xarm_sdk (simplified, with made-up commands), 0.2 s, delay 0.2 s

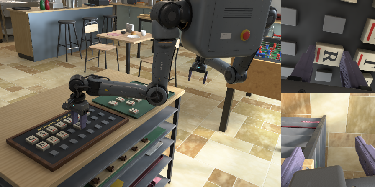R 510 -261 57, 7 0 -100, -67 -74 -5, 94. L 171 599 39, 0 1 -100, 82 58 1, 45. Base. Camera -928 718 688, 85 -33 -41, -34 -94 5
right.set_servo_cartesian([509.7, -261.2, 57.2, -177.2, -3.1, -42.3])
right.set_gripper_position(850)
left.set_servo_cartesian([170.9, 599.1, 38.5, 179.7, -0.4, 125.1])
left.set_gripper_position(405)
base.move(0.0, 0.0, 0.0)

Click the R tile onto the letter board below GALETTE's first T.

right.set_servo_cartesian([508.6, -264.9, 58.4, -177.3, -3.2, -42.3])
left.set_servo_cartesian([170.4, 597.9, 38.5, 180.3, 0.0, 125.1])
left.set_gripper_position(540)
base.move(-0.1, 0.0, 0.0)
